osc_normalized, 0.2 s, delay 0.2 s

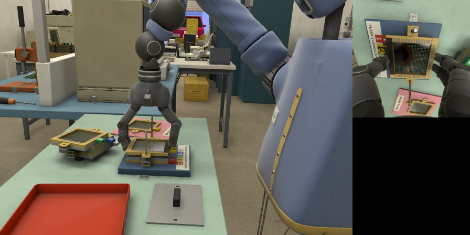R 522 11 56, 0 0 -100, 100 -5 0, 106, tips 0 -65 177, 15 63 178, -15 63 178. Base. Camera 455 829 379, -1 -96 -29, -100 0 3

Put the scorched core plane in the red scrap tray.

[-0.001, -0.003, 0.151, 0.000, 0.000, 0.000, -0.20, 0.000, -0.013, 0.005, 0.000, 0.000, 0.000, 0.000, 0.011, 0.005, 0.000, 0.000, 0.000]
